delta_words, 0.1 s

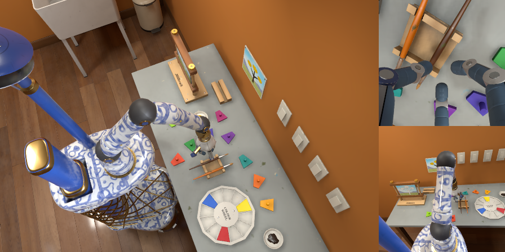R -19 1401 510, 9 98 -17, -35 19 92, 29, tips 0 -23 146, 19 11 146, -19 11 146. Base. Camera 2285, -7 90 43, 100 8 0

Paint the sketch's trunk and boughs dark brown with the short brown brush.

R right 4 down 2 near 8 tipnear 2 tipleft 1 open 2t500500500i501500500m499500500 B500500500
